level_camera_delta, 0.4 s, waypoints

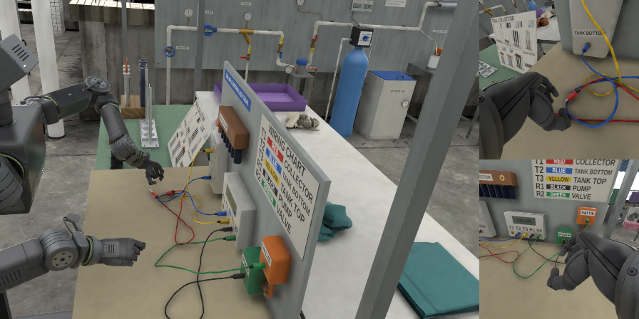R -210 689 787, 13 74 66, 98 -21 5, 15, tips 14 20 91, 14 59 91, 6 36 62, -8 34 55, -18 33 50. L -233 813 1320, 37 90 -24, -39 -9 -92, 15, tips 14 -20 90, 14 -59 92, 5 -37 62, -8 -34 55, -18 -32 50. Base. Camera 879, 4 46 89, 100 -10 0

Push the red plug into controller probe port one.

R500500500500500500499t499500499i499501500m500500499r500500500l500500500 L545542512500495495501t498501500m499500500r500500500l500500500 B500500500
